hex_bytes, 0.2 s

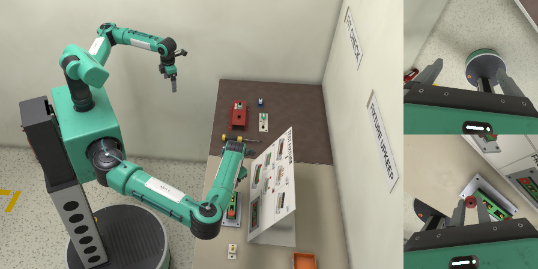R 112 1348 1033, -1 100 0, 68 0 -73, 23. L -178 1209 1554, 0 100 0, 39 0 -92, 110. Base. Camera 1437, -1 71 70, 100 2 0

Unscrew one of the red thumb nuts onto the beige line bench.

85C76082F8017FAC6BE118027FC802800800800000800800800
